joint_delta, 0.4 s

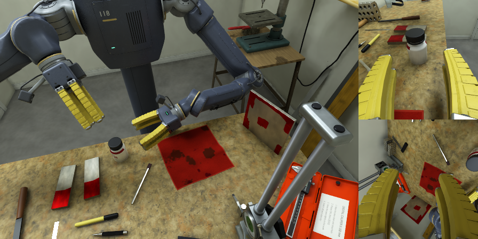R joints 80 44 -61 140 102 -109 21, 501 -123 1165, 54 34 -78, -79 -13 -60, 67. L joints 27 38 -55 128 -121 38 -33, 414 -40 973, 17 -96 -24, -99 -17 -1, 82. Camera 921 23 1549, -68 12 -72, 25 97 -7

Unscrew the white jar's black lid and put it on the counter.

R552482407476579490833499 L500472489481466514510499
